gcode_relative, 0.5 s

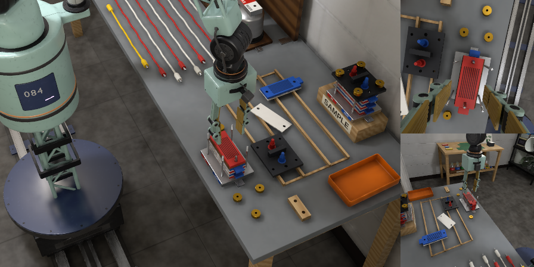R 570 450 154, 0 1 -100, 4 -100 -1, 66. Base. Camera 1538 -121 1428, -59 29 -75, 45 89 -1

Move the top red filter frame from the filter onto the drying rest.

G91 G1 X1.8 Y-1.2 Z-52.9 A0.0 B0.2 C-1.9 S66.2
